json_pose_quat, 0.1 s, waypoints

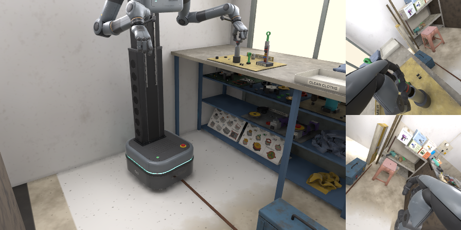R 378 -326 1017, -1 0 -100, 93 -37 -1, 22, tips 17 19 107, 26 73 109, 6 44 75, -13 40 66. L 321 457 989, 1 0 -100, -98 20 -1, 10, tips 17 -27 108, 25 -63 109, 6 -44 66, -13 -42 58. Base. Camera 1403 -1011 1242, -71 58 -40, 64 77 -2
{"right": {"position": [0.378, -0.326, 1.017], "rotation": [0.004, -0.827, -0.562, 0.001], "gripper": 0.022, "thumb": [0.017, 0.019, 0.107], "index": [0.026, 0.073, 0.109], "middle": [0.006, 0.044, 0.075], "ring": [-0.013, 0.040, 0.066]}, "left": {"position": [0.321, 0.457, 0.989], "rotation": [0.001, -0.633, 0.774, -0.003], "gripper": 0.010, "thumb": [0.017, -0.027, 0.108], "index": [0.025, -0.063, 0.109], "middle": [0.006, -0.044, 0.066], "ring": [-0.013, -0.042, 0.058]}, "base": [0.000, 0.000, 0.000]}

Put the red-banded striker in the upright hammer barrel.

{"right": {"rotation": [0.005, -0.827, -0.562, -0.002], "gripper": 0.023, "thumb": [0.017, 0.018, 0.107]}, "left": {"position": [0.321, 0.457, 0.986], "gripper": 0.000, "thumb": [0.018, -0.029, 0.107], "index": [0.025, -0.058, 0.107], "ring": [-0.013, -0.041, 0.059]}, "base": [0.000, 0.000, -0.001]}
